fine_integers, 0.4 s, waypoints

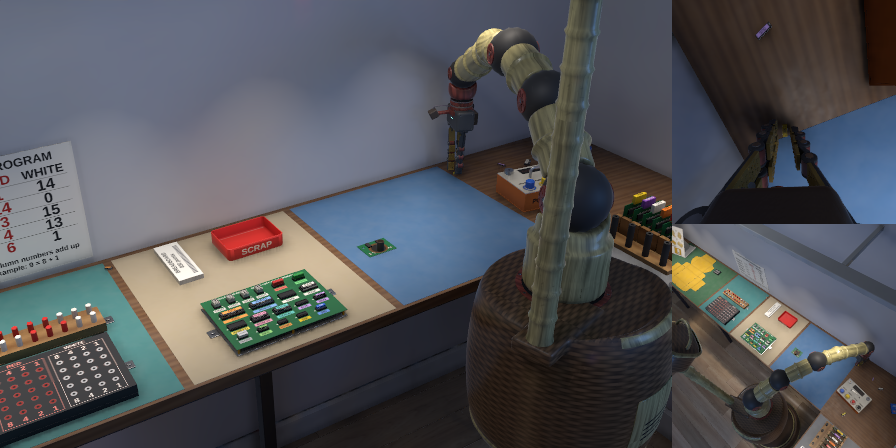R 644 -511 29, 0 1 -100, -82 58 0, 19. Base. Camera -520 1213 990, 60 -63 -49, -73 -69 -1
64378,-51111,2945,-14443,27871,87,1929,0,0,0

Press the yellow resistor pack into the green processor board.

64240,-50966,2145,-14321,27919,48,1930,0,-1,0
